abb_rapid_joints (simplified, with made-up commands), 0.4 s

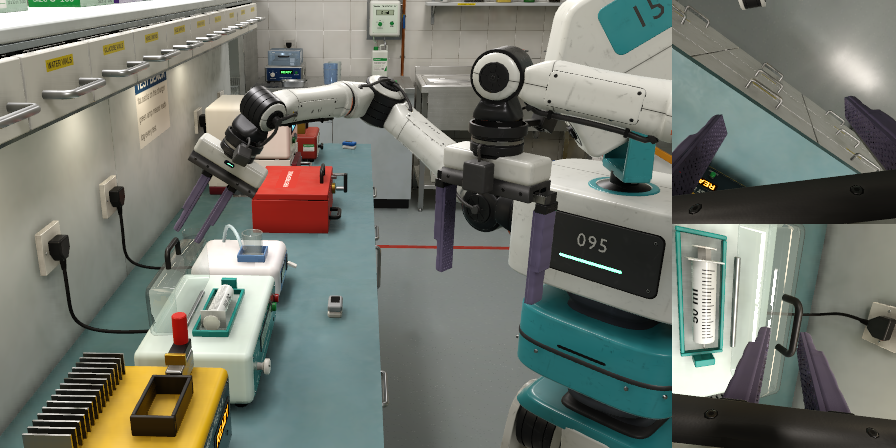R joints 0 119 5 94 -86 72 -36, 468 -596 273, 38 -38 -84, 60 -60 54, 30. L joints 136 5 -97 77 -45 98 -108, 371 -28 335, 0 0 -100, 0 100 0, 128. Torso joints 371. Camera 1081 450 698, -64 -69 -33, -73 68 0
T_ROB_R: MoveAbsJ [-0.5,119.2,5.4,93.6,-86.4,72.5,-35.5], v10, fine, tool0;
T_ROB_R: g_MoveTo 30.1;
T_ROB_L: MoveAbsJ [135.8,5.0,-96.9,76.8,-45.0,98.2,-107.7], v10, fine, tool0;
T_ROB_L: g_MoveTo 128.0;
Set_torso [371.2];

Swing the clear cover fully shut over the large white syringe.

T_ROB_R: MoveAbsJ [-6.6,118.0,6.0,90.3,-89.2,66.5,-35.7], v150, fine, tool0;
T_ROB_R: g_MoveTo 0.1;
